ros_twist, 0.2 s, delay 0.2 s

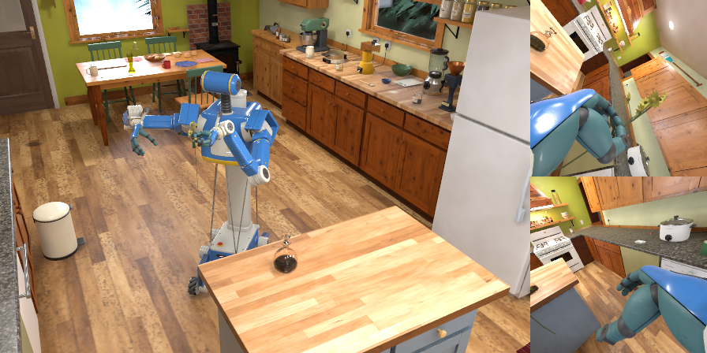R 570 -227 298, 13 76 -64, 95 -28 -14, 75, tips 15 2 125, 21 92 125, 4 92 125. L 645 50 413, 63 -75 20, -77 -56 30, 0, tips 18 -37 106, 20 -52 108, 7 -44 67. Base. Camera 2459 895 1276, -85 -23 -47, -27 96 0

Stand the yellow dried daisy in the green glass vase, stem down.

right_twist: {linear: {x: 0.000, y: -0.002, z: 0.000}, angular: {x: 0.00, y: 0.00, z: 0.00}}
right_gripper: {position: 0.075}
right_thumb: {thumb_x: 0.000, thumb_y: 0.000, thumb_z: 0.000}
right_index: {index_x: 0.000, index_y: 0.000, index_z: 0.000}
right_middle: {middle_x: 0.000, middle_y: 0.000, middle_z: 0.000}
left_twist: {linear: {x: 0.000, y: -0.002, z: 0.000}, angular: {x: 0.00, y: 0.00, z: 0.00}}
left_gripper: {position: 0.000}
left_thumb: {thumb_x: 0.000, thumb_y: 0.000, thumb_z: 0.000}
left_index: {index_x: 0.000, index_y: 0.000, index_z: 0.000}
left_middle: {middle_x: 0.000, middle_y: 0.000, middle_z: 0.000}
cmd_vel: {linear: {x: -0.241, y: -0.208}, angular: {z: -0.45}}
